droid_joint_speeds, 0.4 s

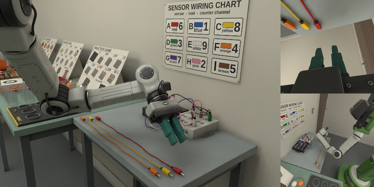R joints -61 34 85 101 -77 -78 -119, 718 -188 91, -3 -75 -66, 100 -4 0, 21. Torso joints 483. Base. Camera 288 -680 418, 50 82 -28, 85 -53 0

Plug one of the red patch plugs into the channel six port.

[-0.70, -0.34, 0.59, -0.03, 0.03, 0.29, 0.29, 0.78, 0.000, 0.000, 0.000, 0.000]
